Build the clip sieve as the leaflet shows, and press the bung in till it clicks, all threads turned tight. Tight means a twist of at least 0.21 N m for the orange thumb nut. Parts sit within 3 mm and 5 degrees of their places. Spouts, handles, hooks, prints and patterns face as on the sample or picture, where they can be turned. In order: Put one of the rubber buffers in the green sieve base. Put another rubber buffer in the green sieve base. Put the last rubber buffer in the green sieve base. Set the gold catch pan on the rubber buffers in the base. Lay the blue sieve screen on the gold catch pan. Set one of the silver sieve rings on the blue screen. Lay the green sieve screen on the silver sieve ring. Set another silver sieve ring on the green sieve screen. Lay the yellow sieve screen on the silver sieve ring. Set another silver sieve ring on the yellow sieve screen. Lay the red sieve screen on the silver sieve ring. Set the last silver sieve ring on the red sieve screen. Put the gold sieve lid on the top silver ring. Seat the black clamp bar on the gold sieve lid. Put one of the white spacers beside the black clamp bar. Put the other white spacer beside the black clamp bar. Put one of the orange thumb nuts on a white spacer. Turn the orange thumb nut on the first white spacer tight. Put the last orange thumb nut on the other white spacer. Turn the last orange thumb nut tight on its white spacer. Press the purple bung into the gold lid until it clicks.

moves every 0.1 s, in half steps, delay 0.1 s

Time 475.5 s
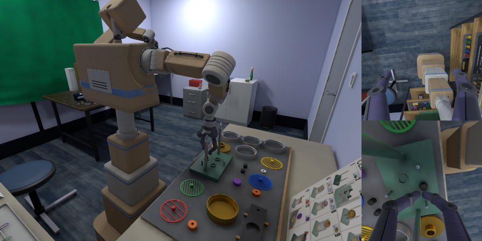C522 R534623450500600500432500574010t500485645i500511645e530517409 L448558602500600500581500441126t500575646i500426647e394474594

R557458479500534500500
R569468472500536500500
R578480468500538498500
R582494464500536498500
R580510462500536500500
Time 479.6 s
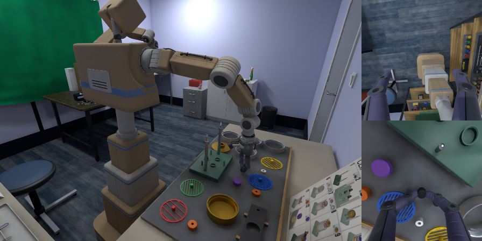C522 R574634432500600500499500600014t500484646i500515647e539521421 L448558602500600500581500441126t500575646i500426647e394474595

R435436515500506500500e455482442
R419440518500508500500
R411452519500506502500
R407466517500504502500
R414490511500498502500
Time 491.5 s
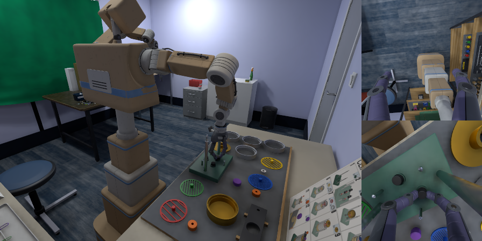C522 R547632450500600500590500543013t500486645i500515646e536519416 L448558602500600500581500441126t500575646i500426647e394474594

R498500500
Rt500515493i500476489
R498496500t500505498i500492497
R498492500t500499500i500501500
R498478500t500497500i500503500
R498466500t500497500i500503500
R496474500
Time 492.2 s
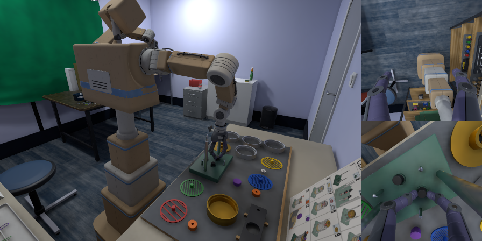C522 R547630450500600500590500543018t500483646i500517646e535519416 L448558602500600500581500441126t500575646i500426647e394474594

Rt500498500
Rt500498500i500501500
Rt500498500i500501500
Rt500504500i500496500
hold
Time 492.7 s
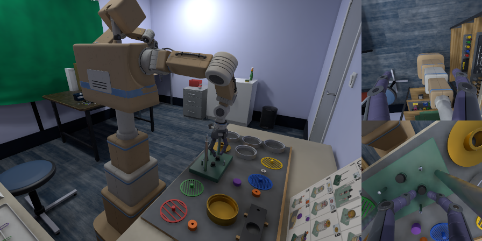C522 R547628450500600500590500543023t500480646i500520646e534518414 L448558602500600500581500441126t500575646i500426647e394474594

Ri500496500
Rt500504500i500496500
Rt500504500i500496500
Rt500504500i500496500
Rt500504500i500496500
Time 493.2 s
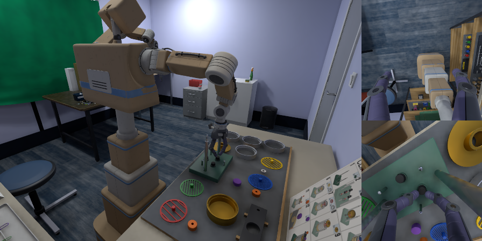C522 R547627450500600500590500543011t500487646i500514646e534518414 L448558602500600500581500441126t500575646i500426647e394474594

Rt500504500i500496500
Rt500504500i500496500
Rt500504500i500495500
Rt500504500i500495500
R498502498t500501500i500499500
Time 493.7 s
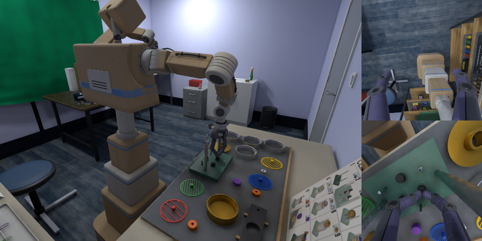C522 R547627450500600500590500543000t500493646i500508647e534518414 L448558602500600500581500441126t500575646i500426647e394474594

R498506498t500509496i500487494
R498508500t500504498i500494497
R496512500t500514493i500479489
R496514500t500524486i500466477
R498514500t500529480i500459468
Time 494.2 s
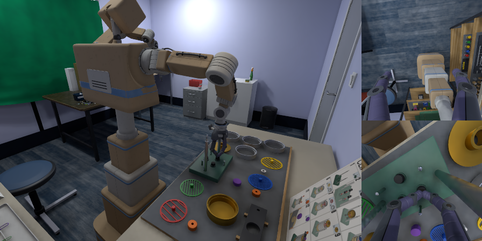C522 R547629450500600500590500543000t500495645i500507646e535518415 L447558602500600500581500441126t500575646i500426647e394474594

R498514500502502500500t500528481i500459469
hold
R500514500500500500500t500527482i500460470
hold
hold
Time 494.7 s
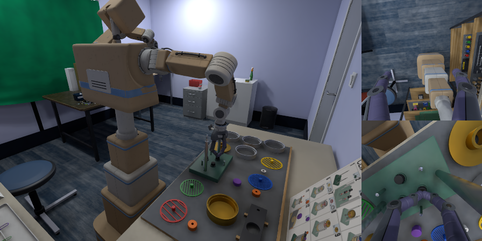C522 R547629450500600500590500543000t500496644i500506645e535519415 L447558602500600500581500441126t500575646i500426647e394474594

R500498500t500526483i500461471
R500482498t500508497i500479490
R500462492500494500500t500466508i500526507
R501448482500490498500t500440505i500561503
R510448463500488498500t500440499i500565500
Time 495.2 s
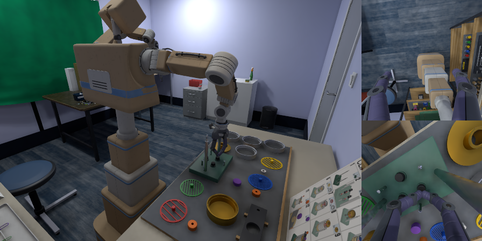C522 R548625449500600500589500546018t500479650i500514649e531516411 L448558602500600500581500441126t500575646i500426647e394474594

R521458443500490500500t500462494e462490460
R520474423
R509490409500504500500
R495498404500506500500
R481504403500506500500
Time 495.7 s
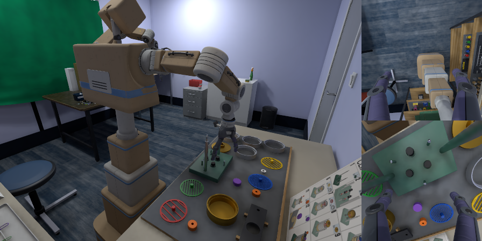C522 R552618432500600500587500549126t500428647i500570647e522513402 L448558602500600500581500441126t500575646i500426647e394474594

R473506405
R471506403e452492472
R471508403500502498500
R471510403500504500500
R471508403498504500500
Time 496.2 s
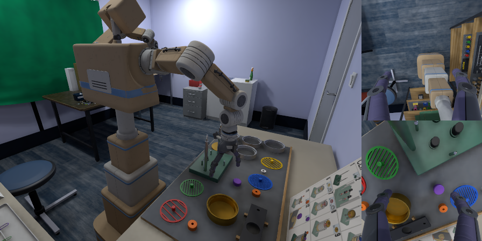C522 R546620406500600501589499546126t500428646i500571647e509510394 L448558602500600500581500441126t500575646i500426647e394474594

R471508405
R473510409500502500500
R476510417500504500500
R481510435
R484510457
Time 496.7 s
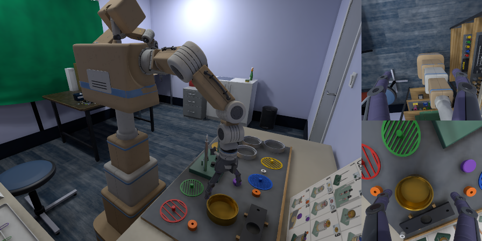C522 R538624379500600501590500543126t500428646i500571647e503511392 L448558602500600500581500441126t500575646i500426647e394474594

R491510476
R496510492
R498506500
hold
hold
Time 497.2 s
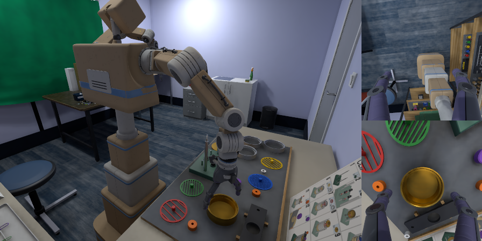C522 R537627375500600500590500543126t500428646i500571647e504514392 L448558602500600500581500441126t500575646i500426647e394474594

R498510500
R500522500
R500530500
R500530500e504536504
R498524500e498536500
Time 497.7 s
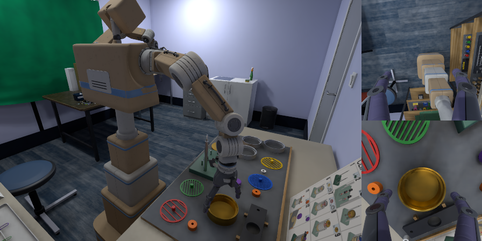C522 R538631375500600500590500543126t500428646i500571647e505518392 L448558602500600500581500441126t500575646i500426647e394474594

R496518500e498526502
Re502512502
R498500500
R498498500
hold
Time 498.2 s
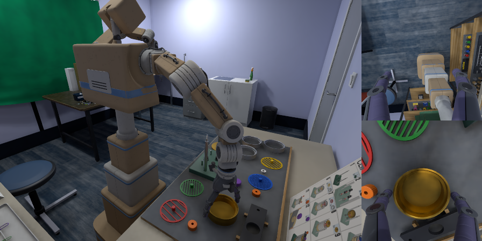C522 R538636375500600500590500543126t500428646i500571647e505523393 L448558602500600500581500441126t500575646i500426647e394475594

Rt500505500i500494500
Rt500512500i500488500
Ri500488500
Rt500509499i500489500
Rt500499501i500495502
Rt500506503i500484503
Rt500514503i500474502
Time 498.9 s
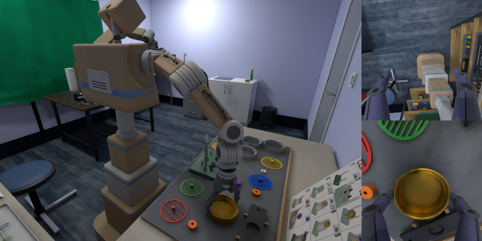C522 R538636375500600500590500543109t500436646i500562646e505523393 L448558602500600500581500441126t500575646i500426647e394475594

Rt500517503i500474502
R498496502t500520501i500472500
R501486512e490496499
R503474524e484490495
R508462546i500471500
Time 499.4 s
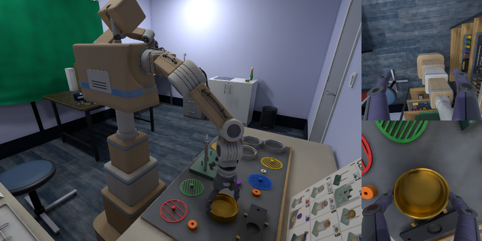C522 R538634377500600500590500543107t500437646i500560647e504523392 L448558602500600500581500441126t500575646i500426647e394474594

R516454567500498500500
R521450585
R521450593500498500500
R521452595500496500500
R523454599
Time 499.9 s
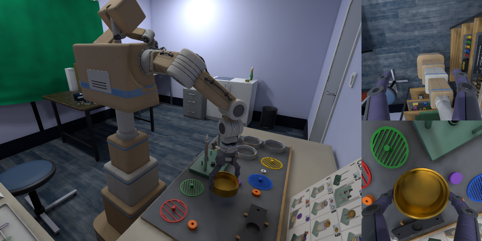C522 R544622397500600499589500545107t500437646i500560647e503515392 L448558602500600500581500441126t500575646i500426647e394474594

R523456599
R521458599
R517460603502502500500
R513464603
R501474598
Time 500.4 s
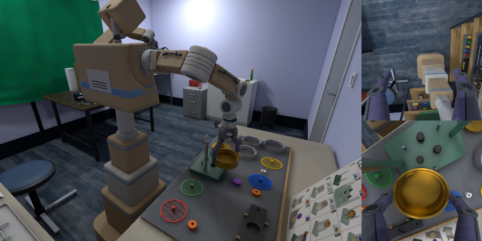C522 R550611428500600499589500545107t500437646i500560647e516513398 L448558602500600500581500441126t500575646i500426647e394474594

R487488589502498500500
R466508574502494500500
R451526553500492500500
R452532533500492500500
R461530518502494500500
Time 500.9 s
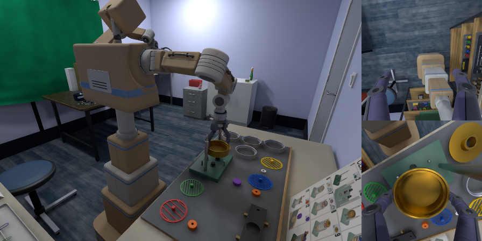C522 R543614445500600499587500549107t500437646i500560647e524514404 L448558602500600500581500441126t500575646i500426647e394474594

R478522505
R492514500
R498506498
hold
hold
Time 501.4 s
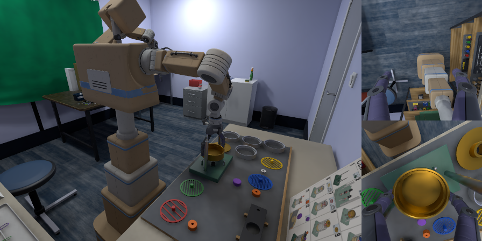C522 R540620446500600500586500550107t500437646i500560647e526515406 L448558602500600500581500441126t500575646i500426647e394474594

hold
R498510500
R500522502500498500500
R500524502e513512513
R498518500
R498508500
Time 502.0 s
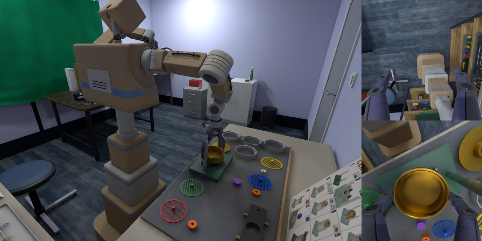C522 R540625447500600500586500551107t500437646i500560647e529517408 L448558602500600500581500441126t500575646i500426647e394475594

hold
hold
R498494498t500514502i500479501
R498490498t500505501i500493501
R496478500t500499500i500501500
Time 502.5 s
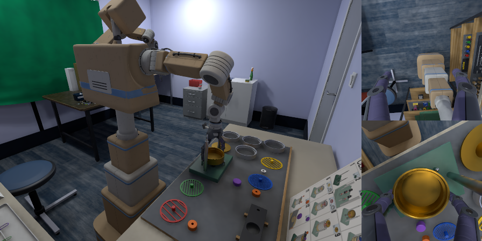C522 R540625446500600500586500551107t500437646i500560647e529517408 L448558602500600500581500441126t500575646i500426647e394475594

R496470500t500497500i500503500
R498478500t500495500i500504501
Rt500489500i500512500
R498496500t500492500i500510500
hold
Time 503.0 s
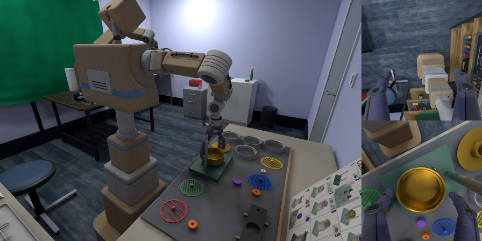C522 R540621446500600500586500551126t500426646i500571647e527516406 L448558602500600500581500441126t500575646i500426647e394475594

R498494498t500506500i500494500
R506476494500502500500t500513500i500488500
R519458485
R540452470500504500500t500510499i500490499
R562456455t500507499i500490499e483496485
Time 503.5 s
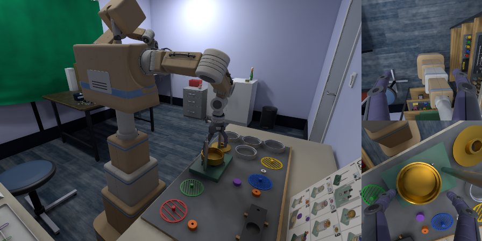C522 R544615444500600500587500550108t500437646i500562647e525515404 L448558602500600500581500441126t500575646i500426647e394475594

R575474448498504500500t500505500i500489500e498506496
R583494444498506500500t500505500i500488500e515506509
R579514448498506500500t500506500i500488500
R579526450500506498500t500508500i500488500
R578536452t500508500i500488500
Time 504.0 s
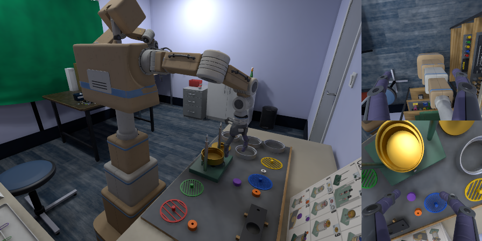C522 R565613430499600500589501545081t500448646i500545647e525515405 L448558602500600500581500441126t500575646i500426647e394474594

R577540450498502498500t500508500i500488500
R576540452498502498500t500508500i500488500
R570538456498502498500t500508500i500488500
R556532465498502496500t500511500i500489500
R539526474t500512500i500495500
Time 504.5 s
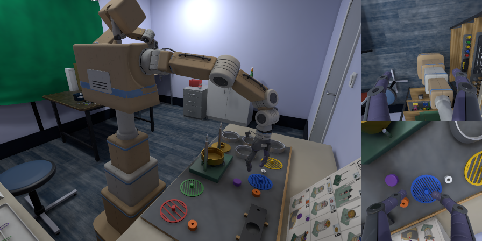C522 R587625417499600500590501543047t500462646i500526647e540523424 L448558602500600500581500441126t500575646i500426647e393474594

R517520485t500512500i500495500
R502514496t500512500
Rt500503499i500492498
R496500502t500504500i500499500
Rt500505499i500494498
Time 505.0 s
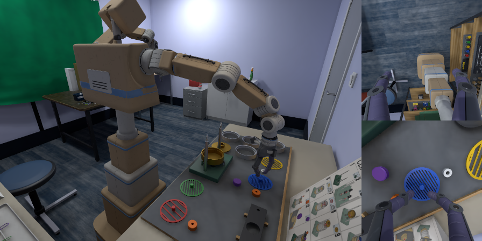C522 R590629415500600500590500543026t500475646i500518646e542527428 L448558602500600500581500441126t500575646i500426647e393474594

Rt500511497i500487495
R496498500t500501501i500503501
R496506500
R496516500
R494524500t500498500
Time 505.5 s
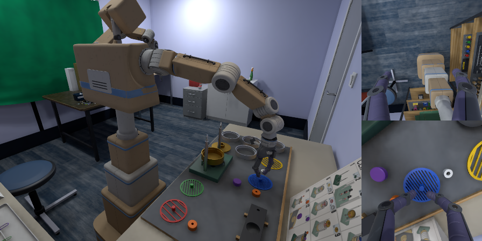C522 R590631415500600500590500543022t500480646i500519646e542527428 L448558602500600500581500441126t500575646i500426647e393474594

R494528500
R496522500
R496514500
R496506500
hold
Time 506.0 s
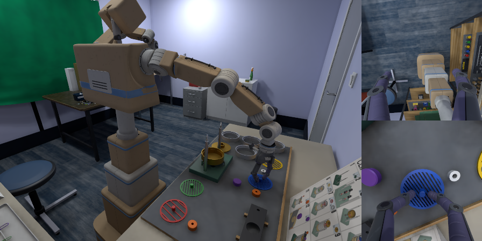C522 R589638415500600500590500543026t500478646i500521647e542533431 L448558602500600500581500441126t500575646i500426647e393474594

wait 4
R496494500
hold
hold
hold
Rt500505500i500494500
hold
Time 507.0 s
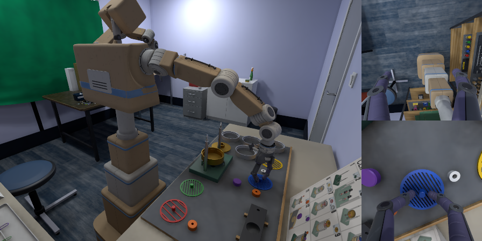C522 R589638415500600500590500543026t500478646i500521647e542533431 L448558602500600500581500441126t500575646i500426647e393474594

Rt500505500i500494500
Rt500505500i500494500
Rt500505500i500494500
Rt500505500i500494499
Rt500502499i500494498
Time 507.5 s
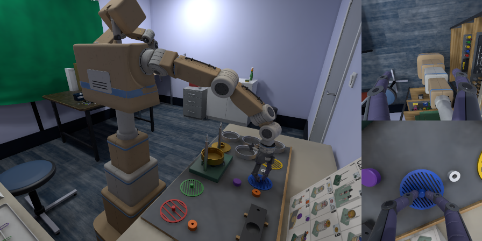C522 R589638415500600500590500543011t500486646i500513648e542533431 L448558602500600500581500441126t500575646i500426647e393474594

Rt500507496i500487494
Rt500512494i500481490
Rt500513494i500481490
R494486500500498500500i500481491
R492474500500492500500
R488462501500484500500
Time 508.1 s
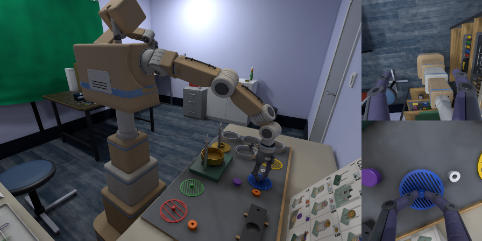C522 R589636415500600500590500544008t500487645i500511646e542531430 L448558602500600500581500441126t500575646i500426647e393474594

R484456501500476500500
R478450503500470500500
R470444506500464500500
R466444508500462502500
R466448510500462502500
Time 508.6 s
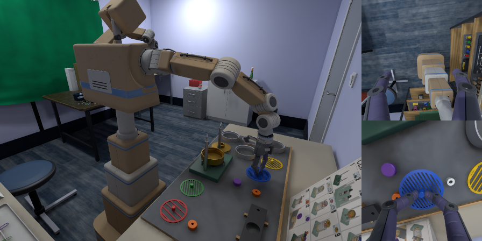C522 R584624416501600500575500567008t500487645i500511646e537520418 L448558602500600500581500441126t500575646i500426647e393474594

R467450514500462500500
R465454518500464500500
R461458520500464502500
R457462522500462502500
R453472527502462502500
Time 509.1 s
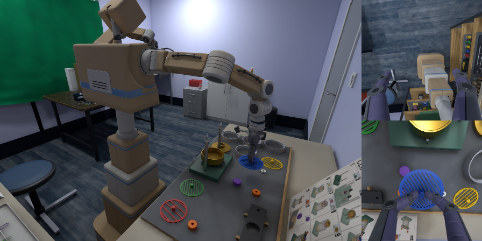C522 R576613420500600499550500587008t500487645i500511646e530515409 L448558602500600500581500441126t500575646i500426647e394474594

R452480531502462500500
R448484533500462500500
R444490535500462502500
R444496537500464502500
R442498539502462500500e490500493
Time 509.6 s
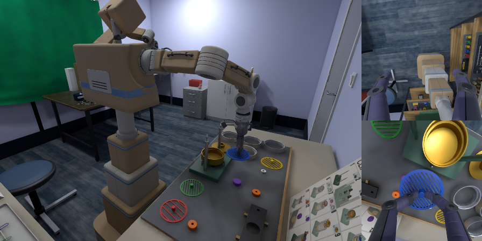C522 R563608429500600499516500599008t500487645i500511646e523512403 L448558602500600500581500441126t500575646i500426647e394474594

R440502539502462500500e492504494
R440506541500462502500e500506498
R440508541500464502500e506504504
R442508541502464500500
R450512533500470502500
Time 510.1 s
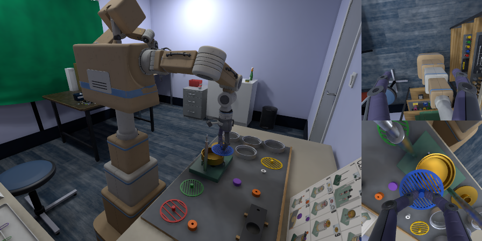C522 R548610440500600500480500598008t500487645i500511646e522512402 L448558602500600500581500441126t500575646i500426647e394474594

R459512526500478502500
R473512517500486500500
R488512507
R496508500502498500500
R498502498
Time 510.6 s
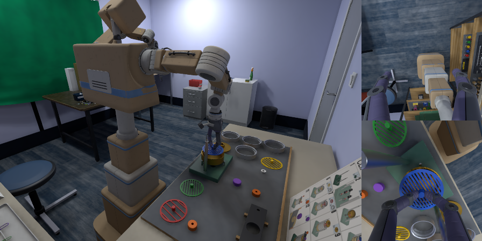C522 R539615446500600500462501593008t500487645i500511646e525513405 L448558602500600500581500441126t500575646i500426647e394474594

hold
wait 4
R498498500
Rt500513494i500482492
hold
hold
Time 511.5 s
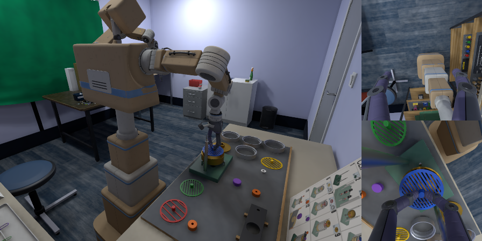C522 R539615446500600500462500592008t500487645i500512646e525513405 L448558602500600500581500441126t500575646i500426647e394474594

R498510500500498500500
R500524502500496500500
R500526502
R498520500
hold
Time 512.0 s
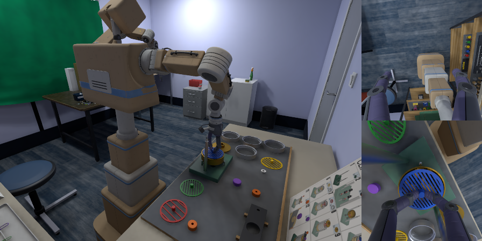C522 R540620446500600500460500592008t500487645i500512646e528515407 L448558602500600500581500441126t500575646i500426647e394474594

R496500498
hold
hold
R498494500t500510496i500486494
R498490500t500503499i500495498
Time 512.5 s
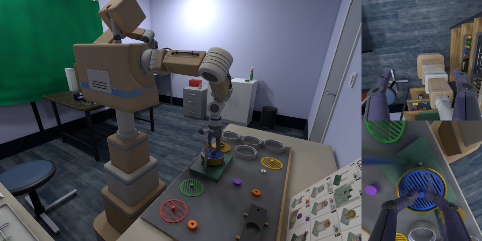C522 R539621446500600500460500592008t500487645i500512646e528515407 L448558602500600500581500441126t500575646i500426647e394474594

R498478500t500499500i500501500
R498470500t500497500i500503500
R496478500t500495500i500505500
Rt500492500i500509500
R498496500t500495500i500507500
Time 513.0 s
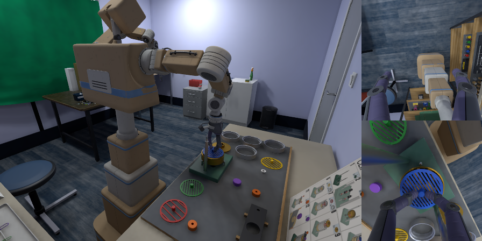C522 R539617446500600500460500592017t500482646i500516647e526513405 L448558602500600500581500441126t500575646i500426647e394474594

Ri500504500
R498494500t500495500i500506500
R503478510t500483501i500517500
R509460522498498500500t500472501i500528500
R522448537498496500500t500466500i500535500
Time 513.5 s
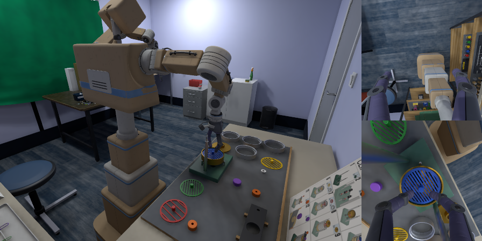C522 R540615447500600500460500592038t500472646i500527647e526513406 L448558602500600500581500441126t500575646i500426647e394474594

R535446550500496500500t500466499i500536499
R551458553t500477499i500524499
R563472549500502500500t500488499
R576492540
R584510530
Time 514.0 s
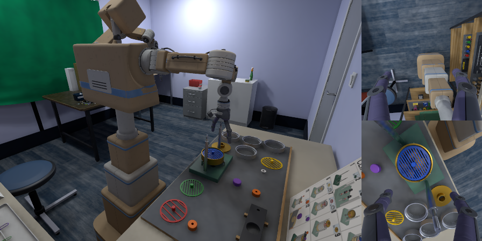C522 R554604460500600500459500591126t500427646i500571647e536516417 L448558602500600500581500441126t500575646i500426647e394474594

R585526526t500501500
R583540524500498498500
R579550522500496498500
R575552520
R569552518500498496500e528528581
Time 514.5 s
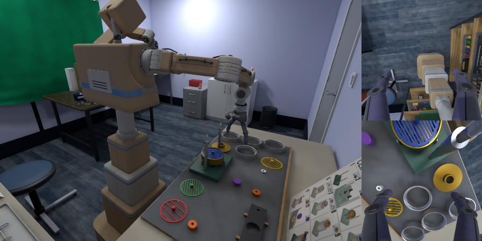C522 R575613467498600500458499591126t500428646i500572647e544521430 L448558602500600500581500441126t500575646i500426647e393474594

R561550515
R547538512
R530532506
R516522501
R504514498
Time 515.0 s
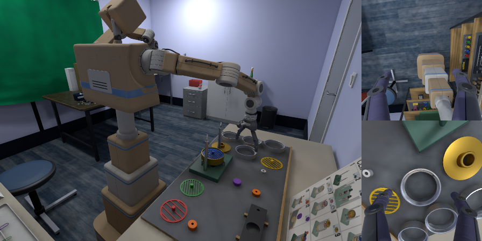C522 R590625471499600500457499590126t500428646i500571647e548528449 L448558602500600500581500441126t500575646i500426647e393474594

R498506498
R496500498
hold
hold
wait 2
R494496498
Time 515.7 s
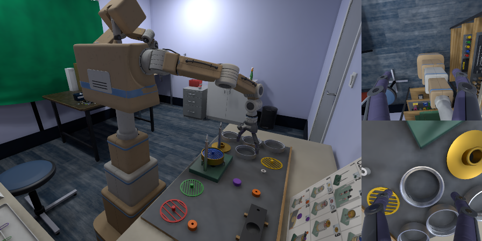C522 R591628471500600500457500590126t500428646i500571647e548530451 L448558602500600500581500441126t500575646i500426647e393474594

hold
hold
hold
R494506498500498500500
R494520500
